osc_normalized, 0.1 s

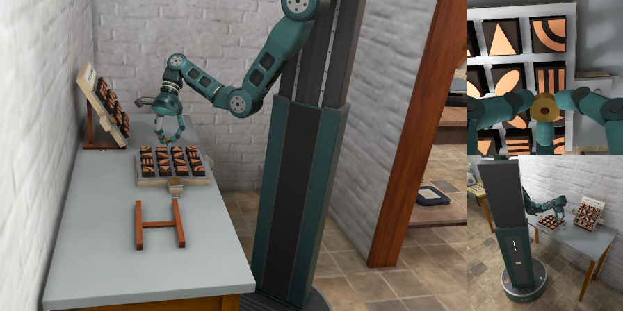R 140 -392 86, 1 0 -100, -99 -16 -1, 24, tips 0 -21 151, 17 10 151, -17 10 151. Base. Camera 1215 411 637, -81 -41 -41, -49 87 9

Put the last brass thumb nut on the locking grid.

[-0.082, -0.045, 0.000, 0.007, -0.005, -0.017, 0.88, 0.000, 0.000, 0.000, 0.000, 0.000, 0.000, 0.000, 0.000, 0.000, 0.000, 0.000, 0.000]
